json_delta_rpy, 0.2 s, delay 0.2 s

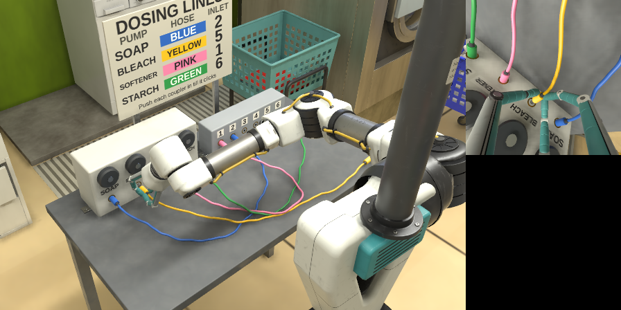R 663 85 52, 55 2 -83, -22 97 -13, 7, tips 0 -15 199, 2 5 196, -6 7 198. Base. Camera -304 490 1024, 63 -46 -63, -59 -81 0

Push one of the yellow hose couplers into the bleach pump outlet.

{"arm": {"position": {"x": 6.8, "y": 0.5, "z": -0.2}, "grip": 0.16, "thumb": {"thumb_x": 0.0, "thumb_y": 6.6, "thumb_z": -3.7}, "index": {"index_x": -6.3, "index_y": -3.9, "index_z": -4.9}, "middle": {"middle_x": 6.7, "middle_y": -4.0, "middle_z": -5.2}}}
